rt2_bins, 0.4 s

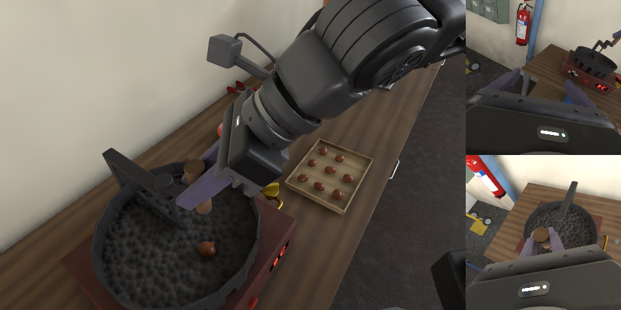R 620 -256 342, 66 -13 -74, -19 -98 0, 26. L 450 254 228, 82 -46 -35, -47 -88 7, 110. Camera 578 -26 616, -5 -72 -69, -99 13 -5

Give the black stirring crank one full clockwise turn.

0 156 143 128 127 128 128 201 128 128 128 128 128 128 0
